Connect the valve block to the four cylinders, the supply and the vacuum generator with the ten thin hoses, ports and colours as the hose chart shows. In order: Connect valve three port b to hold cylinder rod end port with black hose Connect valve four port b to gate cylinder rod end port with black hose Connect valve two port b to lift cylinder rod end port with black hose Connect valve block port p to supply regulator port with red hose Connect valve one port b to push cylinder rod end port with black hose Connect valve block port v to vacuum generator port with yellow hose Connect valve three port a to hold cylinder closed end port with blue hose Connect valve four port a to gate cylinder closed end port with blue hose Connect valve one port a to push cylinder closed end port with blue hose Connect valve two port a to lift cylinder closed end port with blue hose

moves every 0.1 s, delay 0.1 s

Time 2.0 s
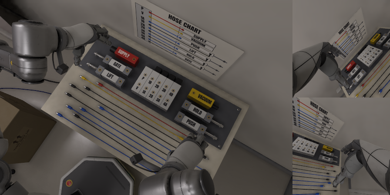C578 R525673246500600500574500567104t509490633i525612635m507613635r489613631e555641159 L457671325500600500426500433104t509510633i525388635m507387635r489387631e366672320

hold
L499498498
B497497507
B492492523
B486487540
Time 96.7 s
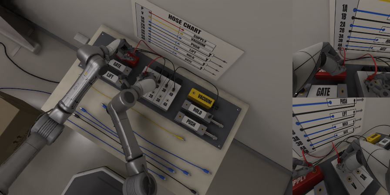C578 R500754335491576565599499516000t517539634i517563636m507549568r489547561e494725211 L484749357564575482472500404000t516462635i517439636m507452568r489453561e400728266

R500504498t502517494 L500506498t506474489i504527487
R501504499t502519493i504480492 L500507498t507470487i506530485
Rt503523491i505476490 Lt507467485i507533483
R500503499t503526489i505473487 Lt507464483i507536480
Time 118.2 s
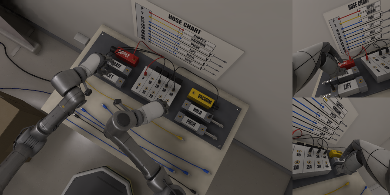C578 R517735288537592511584461538009t516533635i516569636m507547580r489543571e520723200 L459735335541589520458538418010t515468634i517431635m507453580r489456572e373748253

R511499471489500488500e475537485 L487497478510499506500
R512499468490499488500e483532481 L486498477510498507500
R514500463491499489500e493527476 L485498474509497509500
R517501458491498491500e500525470 L483500472508496510500
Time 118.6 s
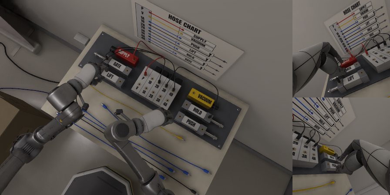C578 R522734275552585498576455546009t516533635i516569636m507547580r489543571e513737191 L452734326531588535455546423010t515468634i517431635m507453580r489456572e368753246

R519503455491497493500e500527465 L482502472507495511500
R518505453491496495500e495529461 L481504473505494512500
R518508453491496497500e490530458 L481507473503494513500
R518511454491496498500e485529457 L481510474502494514500
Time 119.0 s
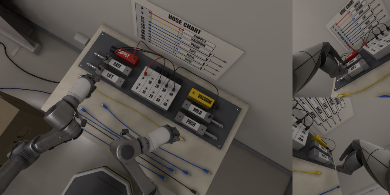C578 R529735258559580491570455555009t516533635i516569636m507547580r489543571e513747178 L445735316516588544454547424010t515468634i517431635m507453580r489456572e365756241

R519514455490495499500e480528457 L481513475501495515500
R519515455490495500500e480524457 L482515475500495515500
R518516455490495500500e482520457 L482517475499495515500
R518517456490494501500e489515456 L482518476499495516500
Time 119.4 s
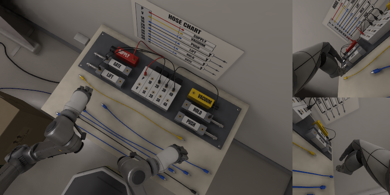C578 R537741238560579485565463566009t516533635i516569636m507547580r489543571e505759159 L435741305494588547451539422010t515468634i517431635m507453580r489456572e361758236

R517518457490494502500 L482519477498496517500
R517519457490494502500 L482520477497496517500
R517520458490493503500 L483520477497497517500
R516519460490494503500 L483520478497497516500
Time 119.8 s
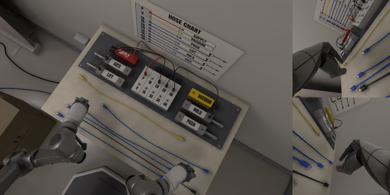C578 R546750216559577478558477578009t516533635i516569636m507547580r489543571e505763133 L425750293468584544448523418010t515468634i517431635m507453580r489456572e358761231

R513515466492495503500 L485518481497497514500e501506487
R510511475494496503500 L489513486497498510500e506507483
R505506487 L494507493498499506500e505505489
R501501496499500500500
